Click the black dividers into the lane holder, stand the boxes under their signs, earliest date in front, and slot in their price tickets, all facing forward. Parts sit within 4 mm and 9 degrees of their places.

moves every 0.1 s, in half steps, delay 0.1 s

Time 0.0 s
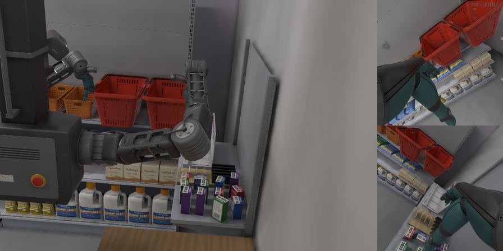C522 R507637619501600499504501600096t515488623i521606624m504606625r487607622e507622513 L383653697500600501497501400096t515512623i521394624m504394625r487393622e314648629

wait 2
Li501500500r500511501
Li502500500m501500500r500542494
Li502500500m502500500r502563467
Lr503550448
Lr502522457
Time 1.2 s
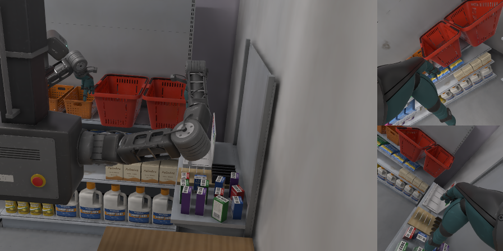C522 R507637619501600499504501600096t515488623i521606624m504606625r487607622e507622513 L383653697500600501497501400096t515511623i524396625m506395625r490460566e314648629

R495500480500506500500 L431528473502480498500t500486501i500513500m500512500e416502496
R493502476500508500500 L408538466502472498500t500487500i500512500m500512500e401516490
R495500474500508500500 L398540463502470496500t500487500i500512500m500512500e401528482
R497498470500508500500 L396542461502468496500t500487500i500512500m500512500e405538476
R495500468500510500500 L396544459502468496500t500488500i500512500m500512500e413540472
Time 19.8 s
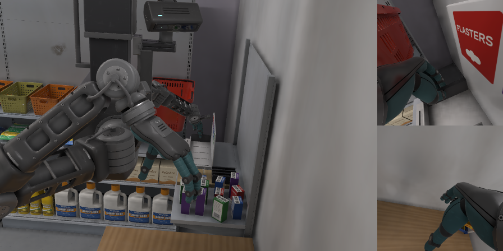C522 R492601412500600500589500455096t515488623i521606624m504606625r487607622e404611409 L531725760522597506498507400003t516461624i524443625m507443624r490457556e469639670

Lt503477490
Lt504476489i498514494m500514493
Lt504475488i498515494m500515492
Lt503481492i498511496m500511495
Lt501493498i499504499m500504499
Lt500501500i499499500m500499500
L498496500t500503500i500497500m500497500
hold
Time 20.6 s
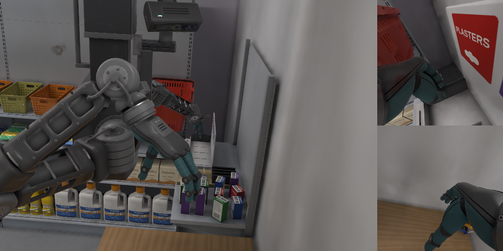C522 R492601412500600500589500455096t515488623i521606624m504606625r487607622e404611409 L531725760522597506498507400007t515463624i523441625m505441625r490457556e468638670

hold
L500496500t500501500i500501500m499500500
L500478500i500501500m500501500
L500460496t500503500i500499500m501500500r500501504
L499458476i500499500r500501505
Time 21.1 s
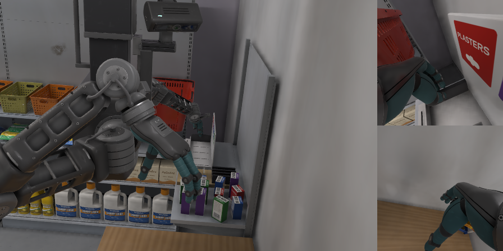C522 R492601412500600500589500455096t515488623i521606624m504606625r487607622e404611409 L530721760522597506498507400010t515465624i523440625m505439625r490458557e465634672

L500468448t500503501m501499500r500502506
L498480418r500501505
L497486398r500501504
L499488388i501499500r500500503
L499490386496502500500
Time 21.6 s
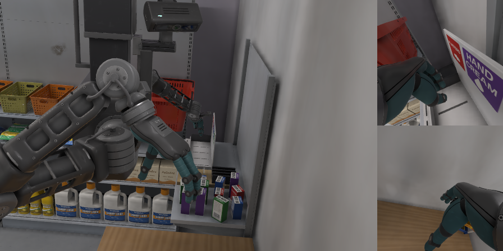C522 R492601412500600500589500455096t515488623i521606624m504606625r487607622e404611409 L530715742522597507498507400014t514468624i523439625m506439625r490460564e455622676

L499492386r500500501
L497494386
L499494384
L499494386496500502500
L501494386496502502500e488496501
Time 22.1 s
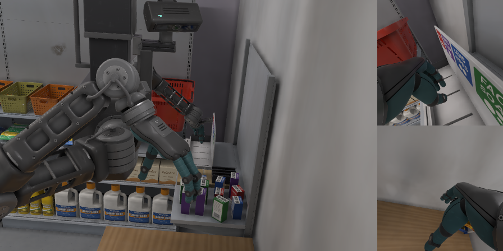C522 R492601412500600500589500455096t515488623i521606624m504606625r487607622e404611409 L530713713522597505498506400015t514468625i524438625m506439625r490460566e448613676

L501496386496502500500
L503498386496502500500
L505498390
L515502389496500500500
L525506391496502500500
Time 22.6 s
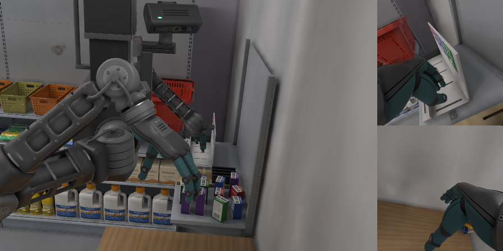C522 R492601412500600500589500455096t515488623i521606624m504606625r487607622e405611408 L531712684522598503497504400015t514468625i524438625m506439625r490460566e447613676

L544508406
L561508425496502502500e560554491
L582510452
L595512474498500500500
L578522488
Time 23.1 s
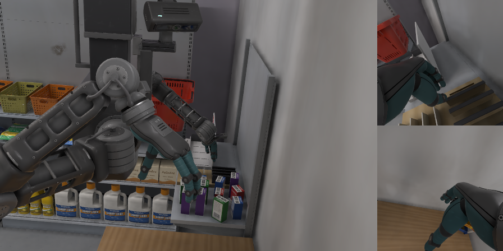C522 R492601412500600500589500455096t515488623i521606624m504606625r487607622e404611409 L549714664521598500496501400015t514468625i524438625m506439625r490460566e463629674

L552522496
L524516503
hold
hold
hold
hold
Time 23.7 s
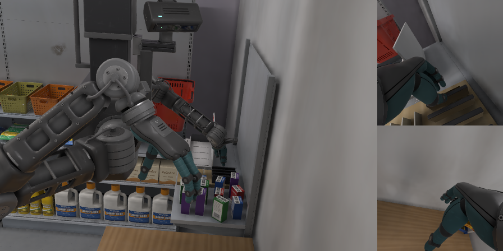C522 R492601412500600500589500455096t515488623i521606624m504606625r487607622e404611409 L555717664521598500496501400015t514468625i524438625m506439625r490460566e468633672

L500516500
L500532500
L500540498
L500532498
L500518500
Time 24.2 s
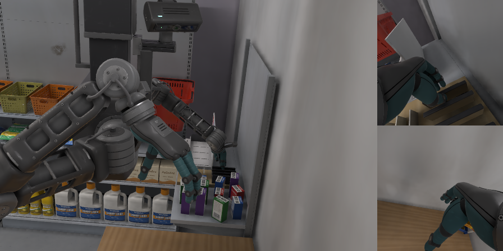C522 R492601412500600500589500455096t515488623i521606624m504606625r487607622e404611409 L556724664521598500496500400015t514468625i524438625m506439625r490460566e470636670

hold
hold
hold
hold
L500500500t501494500i500505500m500505500
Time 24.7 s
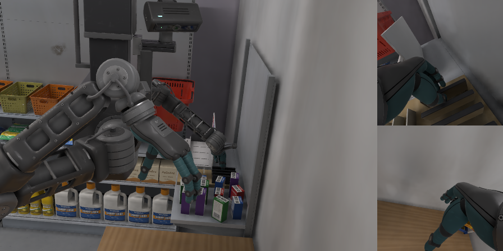C522 R492601412500600500589500455096t515488623i521606624m504606625r487607622e404611409 L556725664521598500496501400015t514468625i524438625m506439625r490460566e470637670

hold
Li500505500
Lt501490497i499504499m500504498
Lt502478491i498509496m499509495r500500497
Lt503474488i497511495m499511494
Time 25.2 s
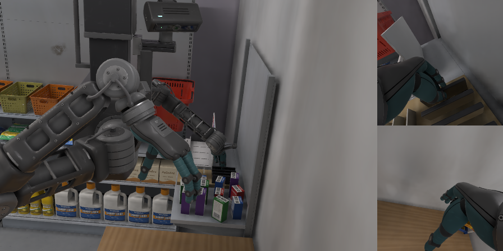C522 R492601412500600500589500455096t515488623i521606624m504606625r487607622e404611409 L556725664521598500496501400004t515462624i524443625m506443625r490460565e470637670

L500498500t502479491i498510496m499510495r500500497
L498480500i498511496m500511495r500500497
L494458500t503478491i498512496m500512495
L476434501t502479491r500500497
L456424502
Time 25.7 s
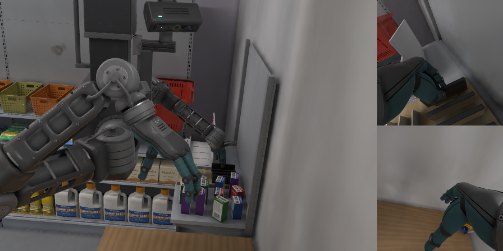C522 R492601412500600500589500455096t515488623i521606624m504606625r487607622e404611409 L555719664521598500496501400003t515461624i524443625m507443625r490459561e469635671

L432434511t502482493i498509496m499509495r500499497
L417452524t501484494i498508497m499508496
L406472540t501486495i499507497m499507497r500499498
L402488552502500500500r500499498
L411500568t501486495r500499499
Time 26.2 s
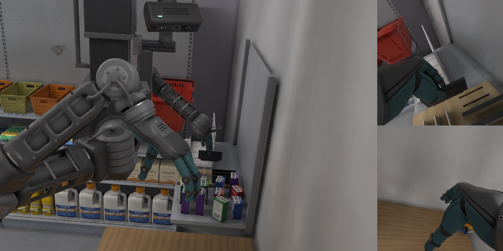C522 R492601412500600500589500455096t515488623i521606624m504606625r487607622e404611409 L535706670521598500496501400004t515462624i524443625m507443625r490458557e453618676

L426506579r500499499e444442495
L450508594502500502500e460460494
L471510605e476478495
L489512611502500500500
L501510614
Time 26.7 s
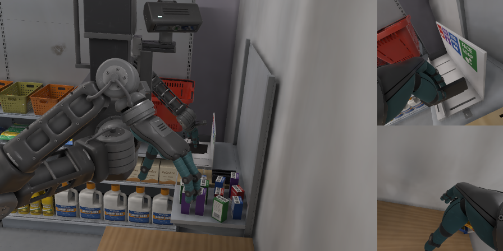C522 R492601412500600500589500455096t515488623i521606624m504606625r487607622e404611409 L520708693521598502496503400004t515462624i524443625m506443625r490457555e440605675

L509512614504500500500
L515512611
L519514609
L521514611502500500500
L523518609
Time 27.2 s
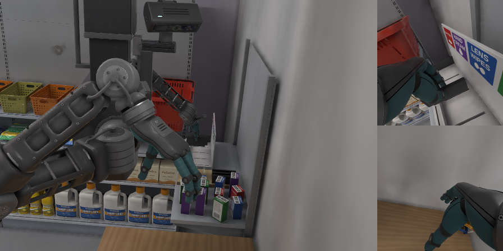C522 R492601412500600500589500455096t515488623i521606624m504606625r487607622e404611409 L523712722521598503496504400004t515462624i524443625m506443625r490457555e443608676

L525522603
L522526579502500500500
L514526553
L507520526
hold
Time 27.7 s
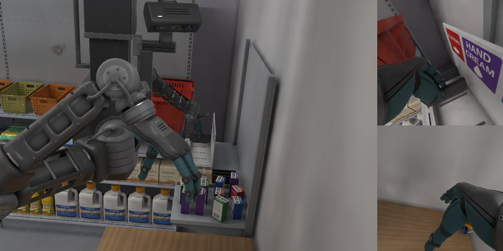C522 R492601412500600500589500455096t515488623i521606624m504606625r487607622e404611409 L528717742521598504495505400004t515462624i524443625m506443625r490457555e452620676

hold
hold
L508502496504498502500
L514504491506496502500
L514512491504498502500
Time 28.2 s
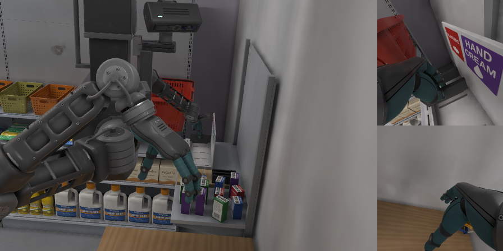C522 R492601412500600500589500455096t515488623i521606624m504606625r487607622e404611409 L530718742520598506497507400004t515462624i524443625m506443625r490457555e454622676

L504518498
L500524502
L500522500
L500520500
L500516500
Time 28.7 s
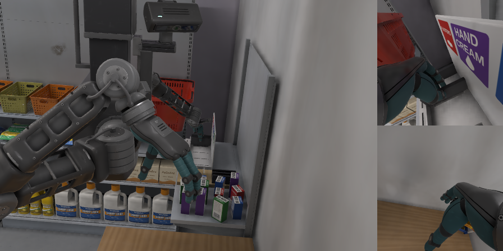C522 R492601412500600500589500455096t515488623i521606624m504606625r487607622e404611409 L530723742519598507497508400004t515462624i524443625m506443625r490457555e457626675

hold
hold
Li498506498m499508496
hold
L500502500
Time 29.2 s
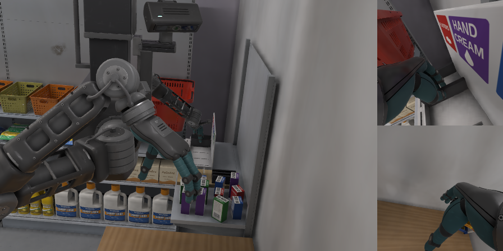C522 R492601412500600500589500455096t515488623i521606624m504606625r487607622e404611409 L530724742519598507497508400004t515462624i524443625m506443625r490457555e457626675

L500508498
L500514498t502485495i499508498m500509496
L500518498
L500522496
L500518494
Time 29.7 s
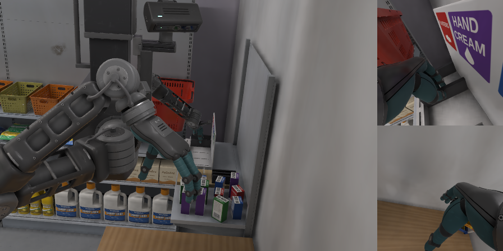C522 R492601413500600500589500455096t515488623i521606624m504606625r487607622e404611409 L530726742520598507497508400004t515462624i524444625m507444625r490457555e458627675

L500512494t501486495i499505498m499505498
L500502496t501488496
L500494498t501489496i499504498m499504498
L500494498i499505498m500505498
Lt501488496i498506498m500506497
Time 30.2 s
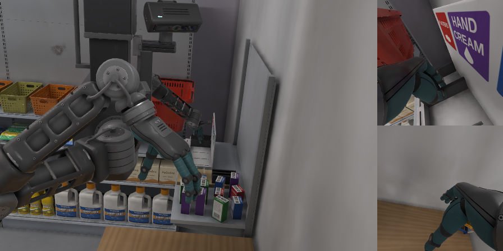C522 R492601412500600500589500455096t515488623i521606624m504606625r487607622e404611409 L530725742519598507497508400005t515462624i524442626m507442625r490457555e457627675

Lt501486495i498508497m500509496
Li498509497m499509496
Lt501489497i499507498m499507497
Lt500496499i500502499m500502499
Lt500501500i500499500m500499500
Lt500503500i500496500m500497500
Lt500504500i500496500m500496500
hold
Lt500503500i500499500m500499500r500501503
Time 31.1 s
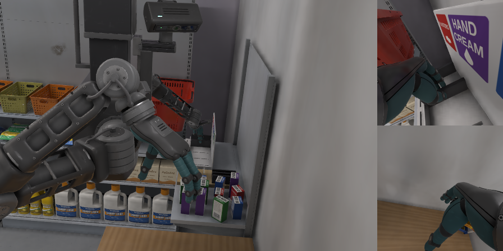C522 R492601412500600500589500455096t515488623i521606624m504606625r487607622e404611409 L530725742519598507497508400011t515465624i524439626m506439625r490457555e457627675

Lr500502506
L500496500i500501500r500503507
L500478500r500501506
L500458494r500500504
L499456472r500500503
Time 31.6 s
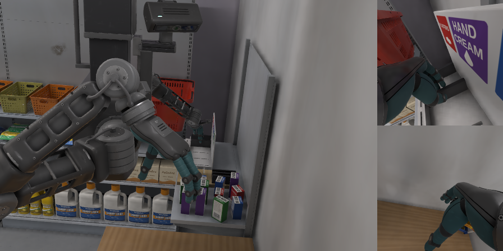C522 R492601412500600500589500455096t515488623i521606624m504606625r487607622e404611409 L530723742519598507497508400014t515467624i524438626m506438626r490460563e457626675

L499470444
L500484412t500501500
L499490392498500500500
L499494382
L499496382496500500500
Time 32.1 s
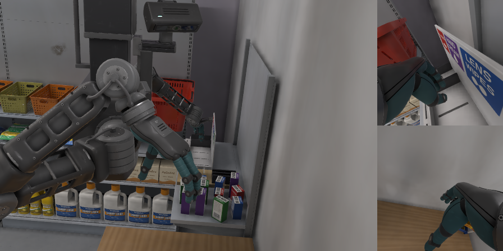C522 R492601412500600500589500455096t515488623i521606624m504606625r487607622e404611409 L530716725520598507497508400015t515468624i524438626m506438626r490460566e450617676

L501496380
L501496382496502500500
L503498382494502500500
L505498382
L513498381496500498500
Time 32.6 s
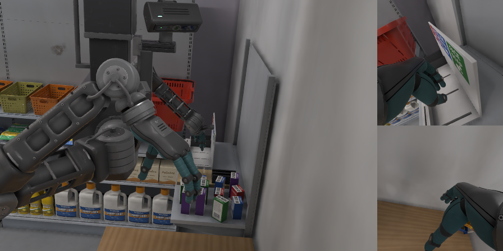C522 R492601412500600500589500455096t515488623i521606624m504606625r487607622e404611409 L530715695520598504496505400015t515468624i524438626m506438626r490460566e448614676

L521500385496500498500
L541500398496500500500
L564500411496502500500e556554491
L585502426496502500500
L593504440
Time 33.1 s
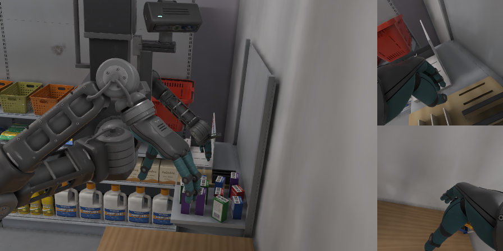C522 R492601412500600500589500455096t515488623i521606624m504606625r487607622e404611409 L541715665521598501496502400015t515468624i524438626m506438626r490460566e461627675

L574514457498500500500
L551520474
L524514489
hold
L500500500
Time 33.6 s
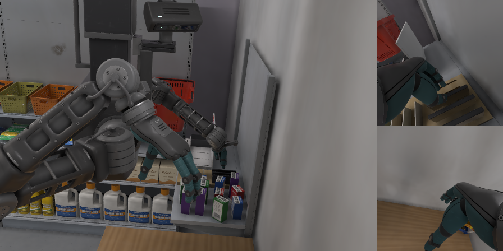C522 R492601412500600500589500455096t515488623i521606624m504606625r487607622e404611409 L555717657521598500496501400015t515468624i524438626m506438626r490460566e470635671

hold
hold
hold
L500516500
L500534500
L500540500
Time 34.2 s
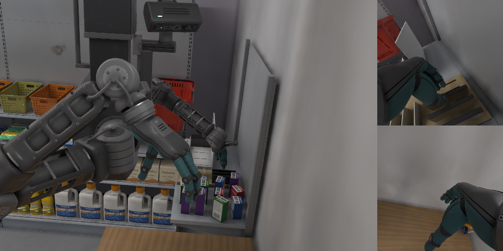C522 R492601412500600500589500455096t515488623i521606624m504606625r487607622e404611409 L555718657521598500495501400015t515468624i524438626m506438626r490460566e470635671

L500532500
L498518500
hold
L500500502
hold
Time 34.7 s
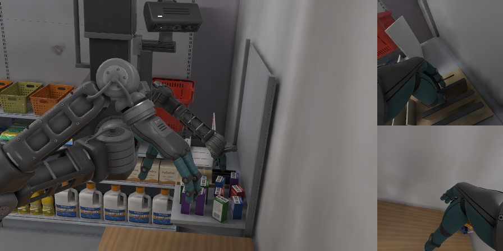C522 R492601412500600500589500455096t515488623i521606624m504606625r487607622e404611409 L555725657521598500495501400015t515468624i524438626m506438626r490460566e472638669

hold
Lt500495500i500506500m500506500
hold
Lt500495500
Lt501493498i499504498m500503498
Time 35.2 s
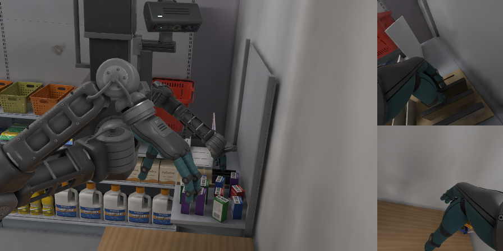C522 R492601412500600500589500455096t515488623i521606624m504606625r487607622e404611409 L555725657521598500495501400007t515465625i524443626m507443626r490460566e472638669

Lt502482493i498509496m499508495r500500498
Lt503477490i498512495m499510494r500500497
L500496500t502480492i498511496m499509496r500500497
L498480500t503478490i498512495m499511495r500500497
L496460504t503477490r500500497
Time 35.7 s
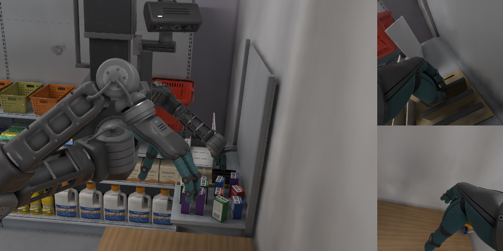C522 R492601412500600500589500455096t515488623i521606624m504606625r487607622e404611409 L555724657521598500495501400004t515463624i524444625m506444625r490460563e471638670

L481440517t502479491r500500497
L463430530i497511496m500510495r500499497
L440436543t502480492i497510496r500499497
L424450547t502481493m500509496
L412470550502500500500t502483493i498509496m499508496r500499498
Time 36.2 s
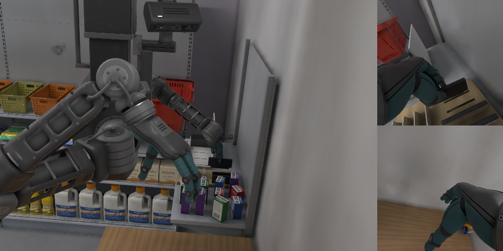C522 R492601412500600500589500455096t515488623i521606624m504606625r487607622e404611409 L548711663521598500495501400004t515463624i524444625m507444625r490459558e462628674

L408488554t502483494i498509497
L411504560t502484494i498508497r500499499
L419510570502500502500i498509497r500499499
L442512581
L462512592504500500500
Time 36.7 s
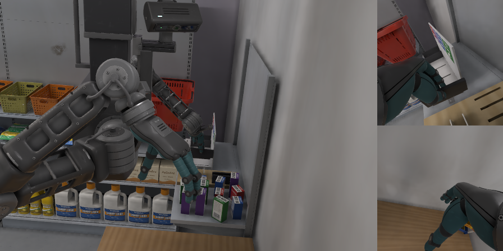C522 R492601412500600500589500455096t515488623i521606624m504606625r487607622e404611409 L524708679521598502495503400004t515463624i523444625m506444625r490457556e443607676

L487512601e484494497
L503514606504500500500e496508500
L517514605
L521516605
L525520603502500500500
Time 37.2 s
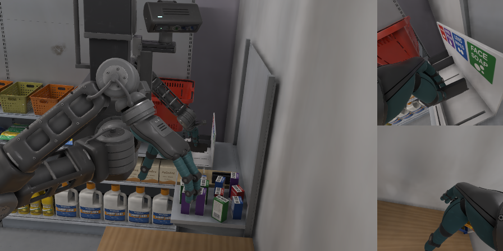C522 R492601412500600500589500455096t515488623i521606624m504606625r487607622e404611409 L523712705521598504495505400004t515463624i523444625m506444625r490457556e443608676

L524520597
L519524571i499508497m499507497
L512526546502500500500
L505518520
L502508508
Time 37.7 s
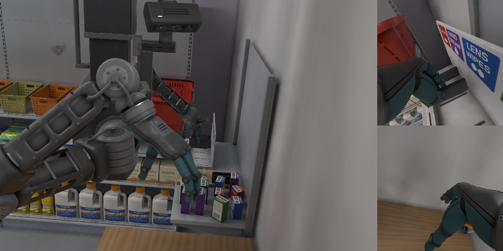C522 R492601412500600500589500455096t515488623i521606624m504606625r487607622e404611409 L527717724521598504495506400004t515463624i524444625m506444625r490457556e448615676

hold
hold
L508500494502496498500t502485495
L514502491504494496500
L512512493
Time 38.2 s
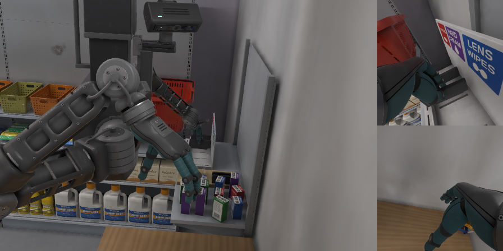C522 R492601412500600500589500455096t515488623i521606624m504606625r487607622e404611409 L528718725521598506496507400004t515463624i524444625m506444625r490457556e449616676

L504520498502498500500
L500524500
L500522500t502486495i498507497m500506497
L500518500
L500514500t501487495
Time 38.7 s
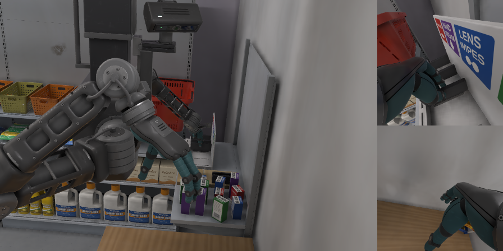C522 R492601412500600500589500455096t515488623i521606624m504606625r487607622e404611409 L529723724522597508498508400004t515463624i524444625m506444625r490457556e452620676

L500508500t502485495i499508497
Lt502484494i499509497m500507497
Lt502482493i498510496m499508496
Lm499508496
L500502500t502483493i498509496
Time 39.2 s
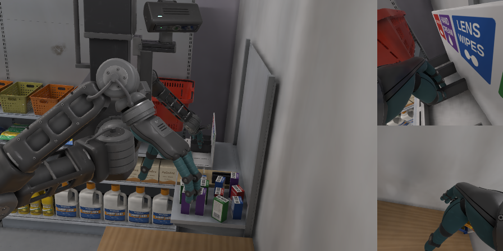C522 R492601412500600500589500455096t515488623i521606624m504606625r487607622e404611409 L529725724522597508498508400004t515463624i524444625m506444625r490457556e453621676

L500510500t502482493
L500518498
L500518498t503479492i497511496m500509496
Lt503478491m500510496
L498504496t503477490i497512495m499510495
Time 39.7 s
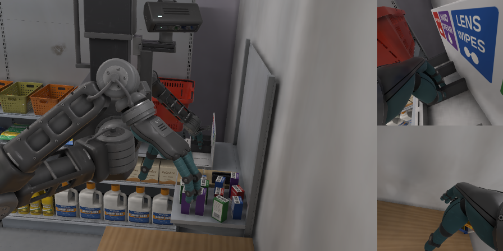C522 R492601413500600500589500455096t515488623i521606624m504606625r487607622e404611409 L529726724522597508498509400003t514463624i523444625m506444625r490457556e453622676

L498494498m499510495
L500492498t503479491
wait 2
Lt501490497i499506498m500505498
Lt500499500i500500501m499500500
Lt500502500i500498500m500498500
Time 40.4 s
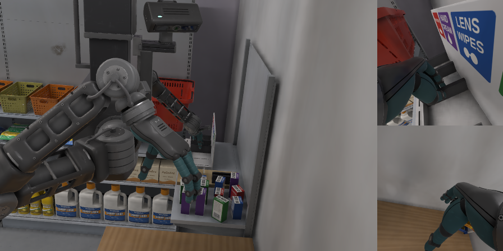C522 R492601412500600500589500455096t515488623i521606624m504606625r487607622e404611408 L529726724522597508498508400005t514463624i523443626m507443625r490457556e453621676

Lt500503499i500497499m500496499
hold
Lt500502500i500498500m500498500
L500488500i500498501r500501504
L500466498t501502501r500502506
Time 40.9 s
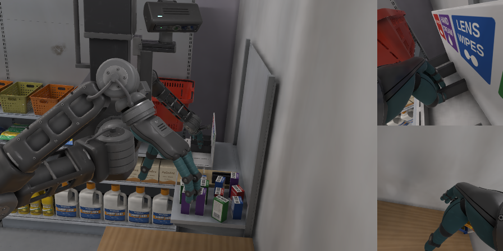C522 R492601412500600500589500455096t515488623i521606624m504606625r487607622e404611409 L529725724522597508498508400011t514466623i523440625m506439625r490457556e453621676

L499454486i501499500r500502508
L500462462
L503478430r500500504
L504488402498500500500r500500502
L503490388
